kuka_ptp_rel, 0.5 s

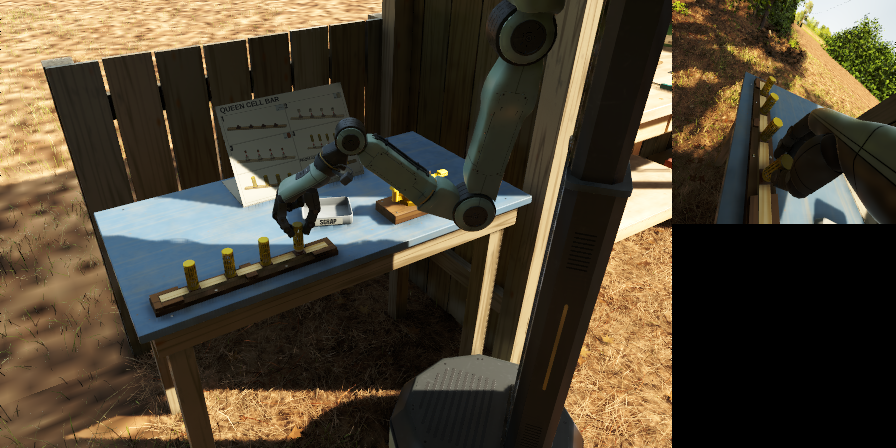R joints -20 2 127 2 -90 -2, 509 191 937, 2 2 -100, 92 40 3, 17, tips 20 38 149, 31 73 150, 8 75 149, -14 52 68. Torso joints 671. Base. Camera -4 1171 1641, 33 -78 -53, -93 -38 -2

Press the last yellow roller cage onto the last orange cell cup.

PTP_REL {A1 -0.01, A2 -1.32, A3 -2.28, A4 0.00, A5 3.52, A6 -0.14}
GRIP(0.1)
SET_thumb({thumb_x 2.6, thumb_y 17.8, thumb_z -9.0})
SET_index({index_x -1.8, index_y -9.3, index_z -3.7})
SET_middle({middle_x -1.1, middle_y -9.5, middle_z -4.3})
SET_ring({ring_x 0.0, ring_y -1.1, ring_z 0.0})
